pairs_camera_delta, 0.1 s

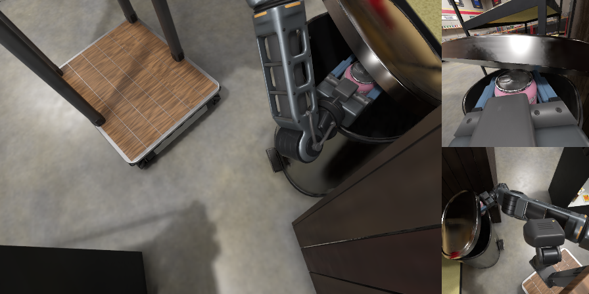R 308 -159 563, 71 -67 23, 70 63 -34, 71. Camera 1217, -10 -38 -92

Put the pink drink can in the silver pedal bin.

position x=+14 y=-10 z=-1 rotation rx=+1.9 ry=+2.1 rz=+0.4 grip=-4
